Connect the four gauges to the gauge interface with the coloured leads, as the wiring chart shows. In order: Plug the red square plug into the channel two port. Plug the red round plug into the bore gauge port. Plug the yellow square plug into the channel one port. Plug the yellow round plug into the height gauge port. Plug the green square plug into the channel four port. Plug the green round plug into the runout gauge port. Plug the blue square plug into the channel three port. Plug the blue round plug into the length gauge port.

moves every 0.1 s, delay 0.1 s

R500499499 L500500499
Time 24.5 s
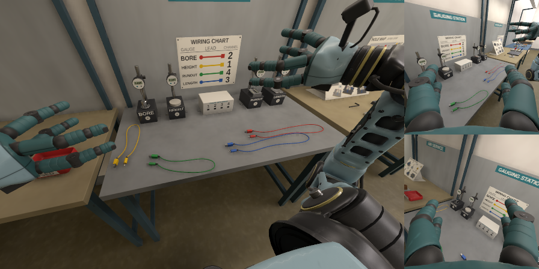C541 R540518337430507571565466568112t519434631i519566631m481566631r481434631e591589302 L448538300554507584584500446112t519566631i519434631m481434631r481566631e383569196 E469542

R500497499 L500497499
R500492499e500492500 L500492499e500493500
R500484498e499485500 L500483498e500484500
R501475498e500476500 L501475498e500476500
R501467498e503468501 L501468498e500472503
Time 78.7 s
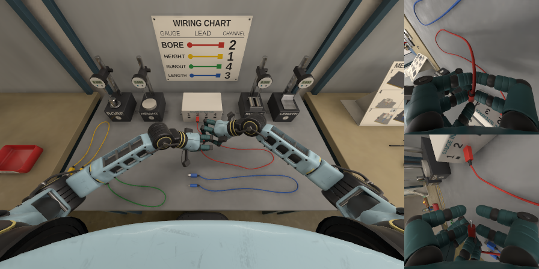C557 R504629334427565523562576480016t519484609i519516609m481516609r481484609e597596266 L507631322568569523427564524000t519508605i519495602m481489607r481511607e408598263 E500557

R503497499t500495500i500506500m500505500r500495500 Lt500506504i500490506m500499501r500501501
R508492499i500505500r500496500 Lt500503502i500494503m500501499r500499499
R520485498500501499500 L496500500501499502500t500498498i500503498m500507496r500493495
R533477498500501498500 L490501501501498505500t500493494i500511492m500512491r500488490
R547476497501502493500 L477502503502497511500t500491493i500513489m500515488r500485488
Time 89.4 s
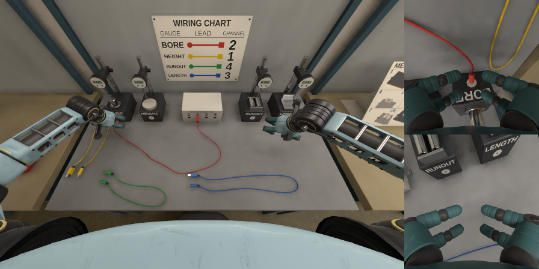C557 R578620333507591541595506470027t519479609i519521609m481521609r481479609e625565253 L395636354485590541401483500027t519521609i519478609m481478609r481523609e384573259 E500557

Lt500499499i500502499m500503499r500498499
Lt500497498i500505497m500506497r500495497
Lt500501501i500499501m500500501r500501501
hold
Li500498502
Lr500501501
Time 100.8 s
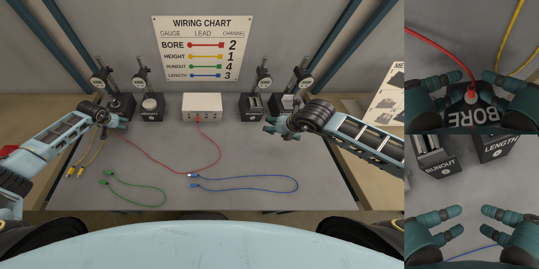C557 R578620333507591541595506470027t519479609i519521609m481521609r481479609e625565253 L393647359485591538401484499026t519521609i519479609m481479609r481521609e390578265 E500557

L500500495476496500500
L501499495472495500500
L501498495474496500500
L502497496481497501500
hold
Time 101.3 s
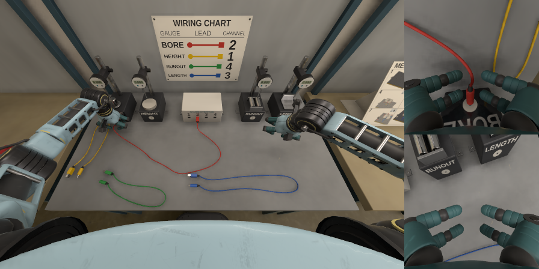C557 R578620333507591541595506470027t519479609i519521609m481521609r481479609e625565253 L393647357484599506401484499026t519521609i519479609m481479609r481521609e399578278 E500557

L501498497495499501500
L500499498
L500500498499500500500
L500500499
hold
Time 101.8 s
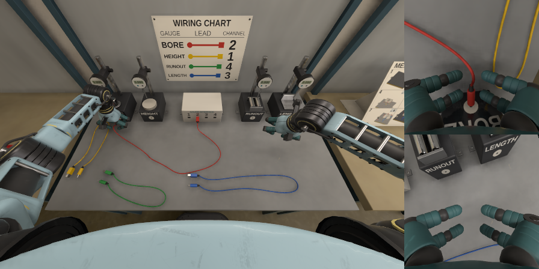C557 R578620333507591541595506470027t519479609i519521609m481521609r481479609e625565253 L393647357484599502401484500026t519521609i519479609m481479609r481521609e401577280 E500557

hold
L500499497497499500500
L500499495494499500500t500499500i500501500m500501500r500499500
L500499495492499500500t500497498i500505497m500505497r500495497
L500499495492499500500t500497500i500503500m500503500r500497500
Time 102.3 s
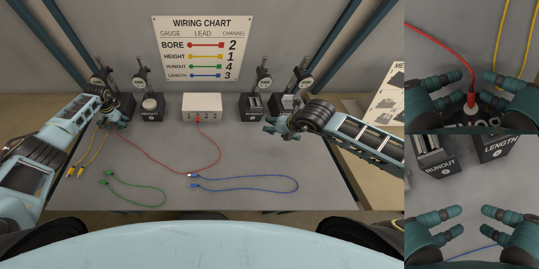C557 R578620333507591541595506470027t519479609i519521609m481521609r481479609e625565253 L393647356484599498401484499025t519521609i519480609m481479609r481521609e402577281 E500557

L500499496494499500500t500496498i500506497m500506497r500494497
Lt500501501i500500501m500499501r500501501
Lt500497499i500505498m500505498r500495498
Lt500496502i500504502m500503502r500497502
Lt500496501i500504501
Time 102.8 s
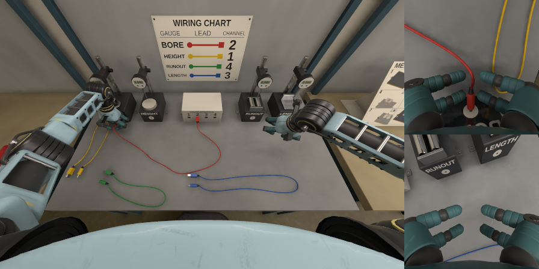C557 R578620333507591541595506470027t519479609i519521609m481521609r481479609e625565253 L393647355484598491401484500014t519516608i519486608m481485607r481515607e405576285 E500557

Lt500496501i500504502m500503502r500497502
Lt500495500i500504500m500504500r500496500
Lt500495500i500505500m500499500r500495500
Lt500495500i500505500m500499500r500500499
L500500498t500495500i500505500r500501499
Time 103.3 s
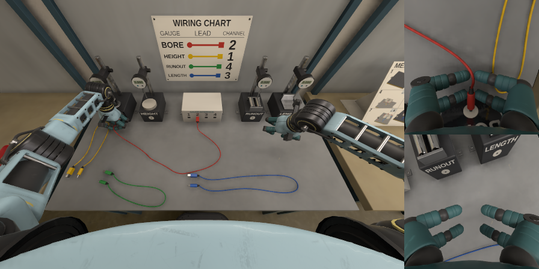C557 R578620333507591541595506470027t519479609i519521609m481521609r481479609e625565253 L393647355484598491401484499001t519509609i519492609m481485610r481512610e405576285 E500557

Lt500495500i500505500
Lt500495500i500506500
Lt500497497i500506496m500506497r500494498
Lt500491492i500514488m500515490r500486491
Lt500486485i500520478m500521482r500480483
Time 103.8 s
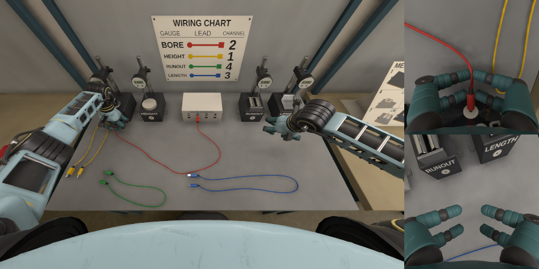C557 R578620333507591541595506470027t519479609i519521609m481521609r481479609e625565253 L393647355484598491401484499000t519508610i519494610m481487609r481511608e405576284 E500557

Lt500485486i500521478m500521481r500480482
hold
Lt500488490i500518482
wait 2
L501497499
L501496499
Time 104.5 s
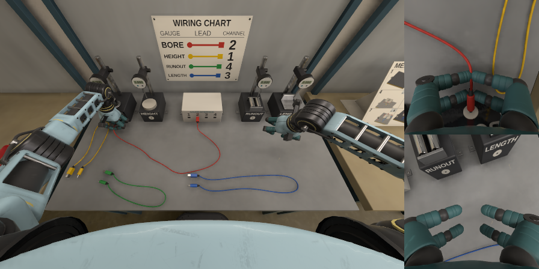C557 R578620333507591541595506470027t519479609i519521609m481521609r481479609e625565253 L393647355484598491401484500000t519505607i519495608m481489608r481510608e405576284 E500557

L501496499
L501497500
L501498503
L501498505
L501498508
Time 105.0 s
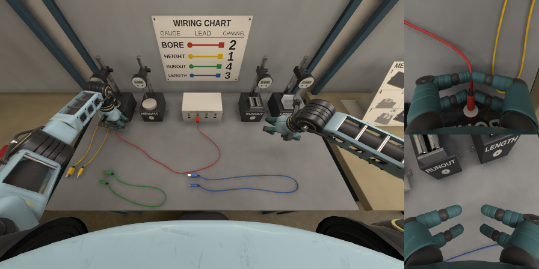C557 R578620333507591541595506470027t519479609i519521609m481521609r481479609e625565253 L393647355484598491401484500000t519505607i519495608m481489608r481510608e406576286 E500557

L501498510
L501498509
L501498508
hold
hold
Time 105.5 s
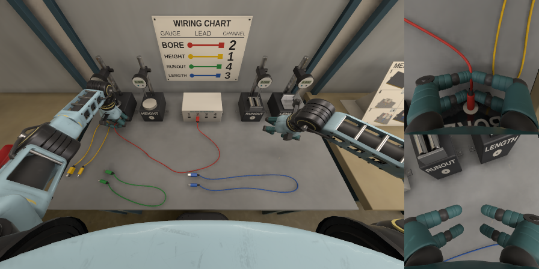C557 R578620333507591541595506470027t519479609i519521609m481521609r481479609e625566254 L393647358484598491401484500000t519505607i519495608m481488609r481510608e409575289 E500557

hold
hold
hold
L501497501
L501497499
L501497497
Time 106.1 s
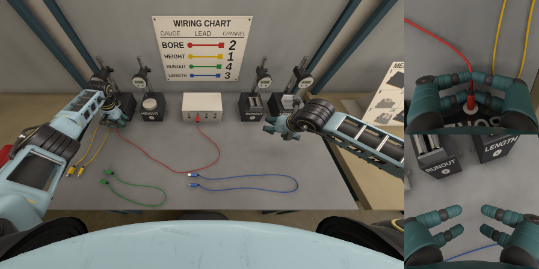C557 R578620334507591541595506470027t519479609i519521609m481521609r481479609e625566254 L393647357484598491401484500000t519505607i519495608m481488609r481510608e409575288 E500557

L502497496
hold
hold
hold
hold
